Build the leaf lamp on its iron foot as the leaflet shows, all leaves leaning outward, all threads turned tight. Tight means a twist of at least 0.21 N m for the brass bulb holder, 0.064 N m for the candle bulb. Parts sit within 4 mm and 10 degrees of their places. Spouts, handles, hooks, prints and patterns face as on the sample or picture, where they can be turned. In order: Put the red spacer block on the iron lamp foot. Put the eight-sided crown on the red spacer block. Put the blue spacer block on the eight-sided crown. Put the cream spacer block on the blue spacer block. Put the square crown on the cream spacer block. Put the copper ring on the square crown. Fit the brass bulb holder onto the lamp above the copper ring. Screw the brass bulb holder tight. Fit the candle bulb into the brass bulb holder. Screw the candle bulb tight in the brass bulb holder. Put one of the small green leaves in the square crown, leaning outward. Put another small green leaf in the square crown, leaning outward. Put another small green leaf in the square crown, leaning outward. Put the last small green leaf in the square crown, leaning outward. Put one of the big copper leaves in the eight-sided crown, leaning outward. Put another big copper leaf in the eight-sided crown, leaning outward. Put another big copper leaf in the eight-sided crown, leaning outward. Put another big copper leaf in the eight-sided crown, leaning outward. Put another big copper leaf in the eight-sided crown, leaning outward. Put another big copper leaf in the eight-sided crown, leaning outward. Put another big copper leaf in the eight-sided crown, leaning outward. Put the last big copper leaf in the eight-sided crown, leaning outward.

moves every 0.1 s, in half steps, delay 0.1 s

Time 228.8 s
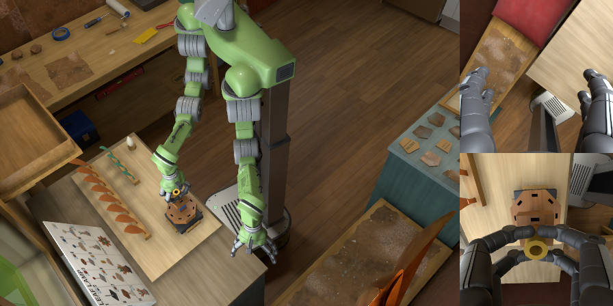C553 R426835452500600500582500558001t519492629i518509630m482506629r482491630e440790526 L499837391501598480402505521126t518574647i518426647m482426647r482574647e495800477

R500498503500610500500t500502499i500493496m500496498r500508496
R500498503500610500500t500501500i500493497m500496499r500507497
R500498503500610500500
R500498503500610500500m500496498
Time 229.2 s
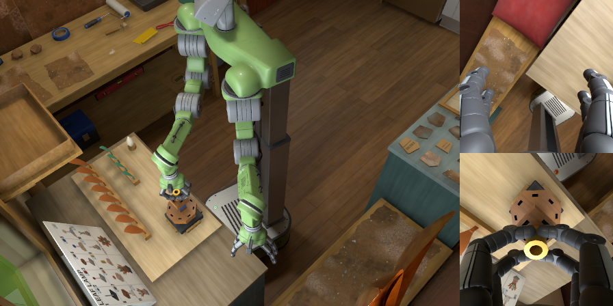C553 R426835452500600500599500484000t519492629i518509630m482506629r482491631e440786527 L499837391501598480402505521126t518574647i518426647m482426647r482574647e495800477

R500498503500610500500i500492496m500495497r500508496
R499500504500610500500t499502498i500492495m500494496r500509495
R499500504500610500500i500491495
R500498506500612500500e501492501
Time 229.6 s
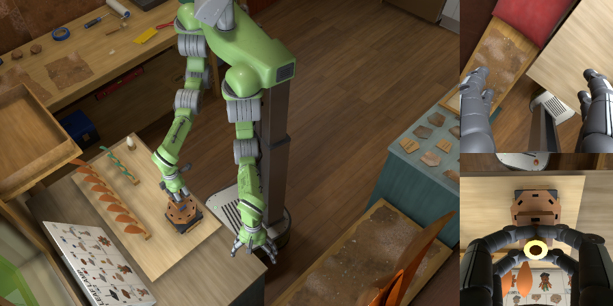C553 R426835452500600500560500420000t518492629i518508631m482506629r482491631e441781527 L499837391501598480402505521126t518574647i518426647m482426647r482574647e495800477

R501498504500600500500t500503499m500493497r500510495e500504500
R501498504500562500500
hold
Rt500503498
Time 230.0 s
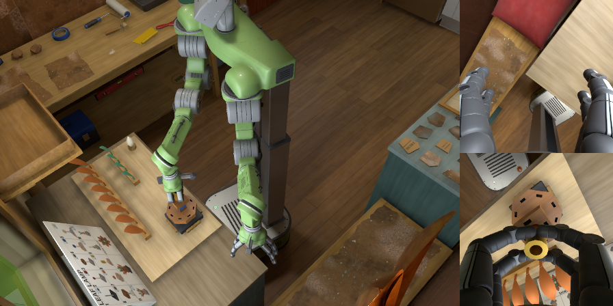C553 R426835452500600500510500401000t518493629i518508631m482505629r482491631e441781527 L499837391501598480402505521126t518574647i518426647m482426647r482574647e495800477

hold
Rm500495496
Rt500498500i500497497m500500499r500504497
Rt500492501i500505499m500509501r500495499
Rt500489502i500510500m500513502r500490500
R501498504t500489502i500510501m500513502r500489500
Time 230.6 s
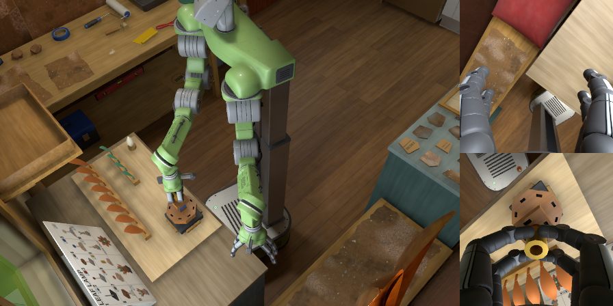C553 R426835452500600500510500400006t518489630i518510630m482509629r482490630e441781527 L499837391501598480402505521126t518574647i518426647m482426647r482574647e495800477

Ri500507501m500511501
Rt500498500i500503500m500504500r500497500
Rt500501500m500500499
R500492503
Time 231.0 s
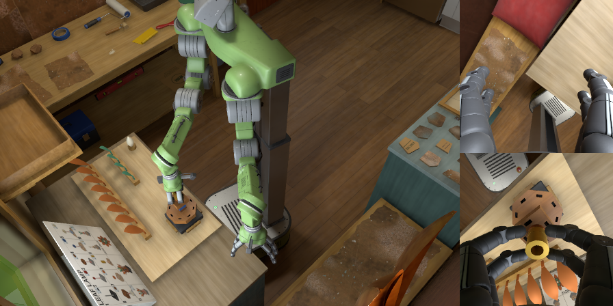C553 R426835452500600500509500400023t518480631i518519631m482520631r482481631e441781527 L499837391501598480402505521126t518574647i518426647m482426647r482574647e495800477

R500466503
R499448504500498500500m500499500e499484496
R493458507499488501500
R480480514500476500500t500496499i500504500m500504500r500496500
